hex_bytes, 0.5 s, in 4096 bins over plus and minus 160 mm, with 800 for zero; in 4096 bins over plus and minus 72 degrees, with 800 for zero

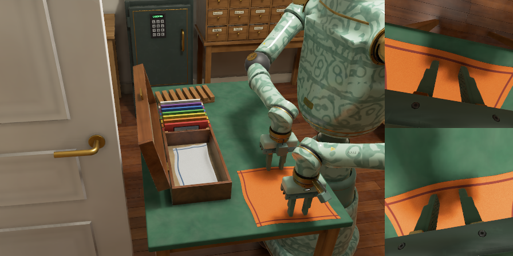R 282 814 995, 0 100 0, 99 0 13, 33. L 311 813 789, 0 100 1, -99 0 -14, 33. Base. Camera 1657, 0 55 83, 100 0 0

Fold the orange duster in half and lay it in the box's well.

8047F4878800800800B2D80180387D800800800B2C800800800
